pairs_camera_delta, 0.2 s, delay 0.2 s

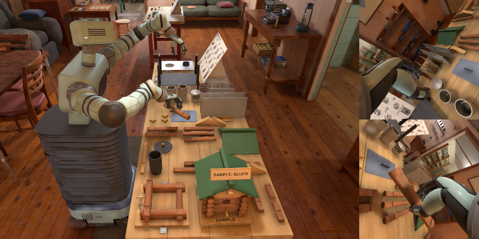R -17 -47 1208, 33 80 50, 69 -57 46, 20, tips 12 22 104, 18 54 105, 3 55 105. L -9 -379 1414, 0 82 58, -97 -14 20, 33, tips 13 -17 105, 18 -62 105, 4 -62 105. Base. Camera 836, 0 -82 -58

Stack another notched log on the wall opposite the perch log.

R: position x=+15 y=+73 z=-91 rotation rx=-0.4 ry=+10.1 rz=+7.3 grip=-15 thumb thumb_x=+1 thumb_y=+15 thumb_z=-4 index index_x=+0 index_y=-10 index_z=-3 middle middle_x=+0 middle_y=-4 middle_z=-2 | L: position x=+0 y=+0 z=+0 rotation rx=+0.1 ry=+0.0 rz=-0.1 grip=+1 thumb thumb_x=+0 thumb_y=+1 thumb_z=-1 index index_x=+0 index_y=+0 index_z=+0 middle middle_x=+0 middle_y=+0 middle_z=+0 | base forward=+0 left=+0 turn_left=+0.0
